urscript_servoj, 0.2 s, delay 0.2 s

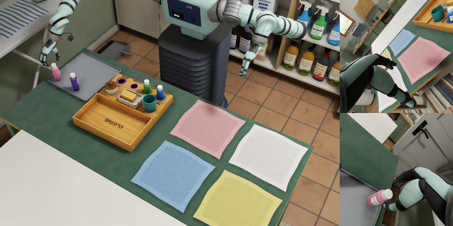R joints 96 77 -94 76 -113 55 -151, 654 -425 121, 0 1 -100, 97 -26 0, 46, tips 13 10 105, 18 68 105, 3 69 105. L joints -24 78 67 128 123 -105 55, 342 443 236, 0 0 -100, -100 0 0, 81, tips 13 10 103, 18 -89 104, 3 -89 105. Torso joints 193. Base. Camera 1566 830 1333, -56 -36 -74, -52 85 -2
servoj([1.6836, 1.3507, -1.6435, 1.3244, -1.9683, 0.9534, -2.6425]) # right
rq_move(110) # right
set_thumb([0.013, 0.010, 0.105]) # right
set_index([0.018, 0.068, 0.105]) # right
set_middle([0.003, 0.069, 0.105]) # right
servoj([-0.4127, 1.3562, 1.1660, 2.2262, 2.1443, -1.8323, 0.9672]) # left
rq_move(0) # left
set_thumb([0.013, 0.010, 0.103]) # left
set_index([0.018, -0.089, 0.104]) # left
set_middle([0.003, -0.089, 0.105]) # left
set_torso([0.193])
set_base([0.000, 0.000, 0.0000])

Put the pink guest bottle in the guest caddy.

servoj([1.6477, 1.3363, -1.6451, 1.3246, -1.9886, 0.9128, -2.5995]) # right
